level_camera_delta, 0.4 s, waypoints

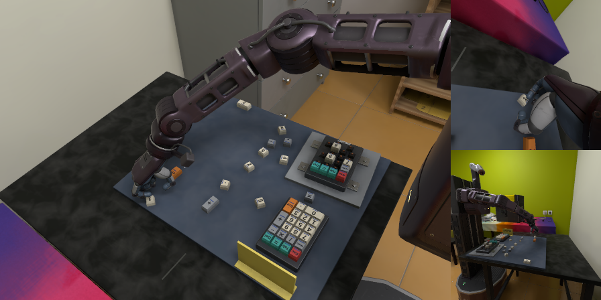R -190 622 467, 13 99 4, -93 13 -35, 16, tips 14 20 90, 14 60 92, 6 37 62, -8 34 55, -18 33 50. Base. Camera 665, -5 72 69, 100 6 0

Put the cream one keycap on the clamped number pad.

R475515498496515514501t500500500i500500500m500500500r500500499l501500501
